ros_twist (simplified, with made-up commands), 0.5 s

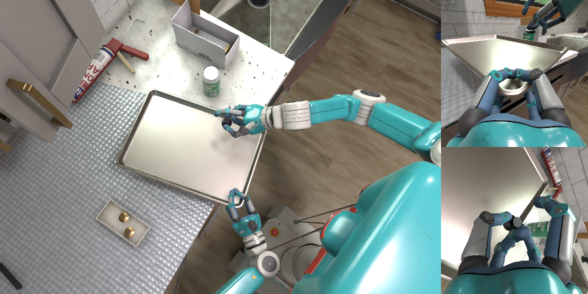R 533 -78 138, 70 38 -60, 48 -88 0, 18, tips 0 -16 123, 48 0 123, 0 16 124, 17 0 84. L 392 59 71, 89 -45 4, -35 -62 70, 7, tips 0 7 122, 3 0 121, 0 -13 122, -14 0 122. Camera 314 233 1063, 19 -24 -95, -76 -65 1

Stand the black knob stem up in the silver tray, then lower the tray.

right_twist: {linear: {x: -0.024, y: 0.103, z: -0.048}, angular: {x: 0.00, y: 0.00, z: 0.12}}
right_gripper: {position: 0.004}
right_thumb: {thumb_x: 0.000, thumb_y: 0.000, thumb_z: 0.000}
right_index: {index_x: 0.000, index_y: 0.000, index_z: 0.000}
right_middle: {middle_x: 0.000, middle_y: 0.000, middle_z: 0.000}
right_ring: {ring_x: 0.000, ring_y: 0.000, ring_z: 0.000}
left_twist: {linear: {x: -0.001, y: 0.001, z: 0.000}, angular: {x: 0.00, y: -0.02, z: 0.00}}
left_gripper: {position: 0.000}
left_thumb: {thumb_x: 0.000, thumb_y: 0.000, thumb_z: 0.000}
left_index: {index_x: 0.000, index_y: 0.000, index_z: 0.000}
left_middle: {middle_x: 0.000, middle_y: 0.000, middle_z: 0.000}
left_ring: {ring_x: 0.000, ring_y: 0.000, ring_z: 0.000}
